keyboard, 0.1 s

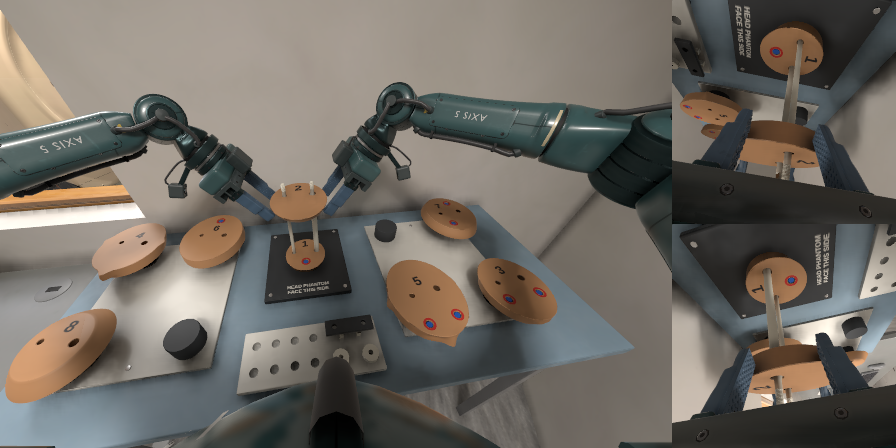R -15 263 393, -57 82 -6, 12 1 -99, 60. L -138 265 379, 60 79 9, -13 -2 99, 60. Base. Head 0 40. Camera 459, 0 64 76, 100 0 0

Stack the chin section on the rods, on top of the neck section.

R> a1 f20 x1 L> f19 x1
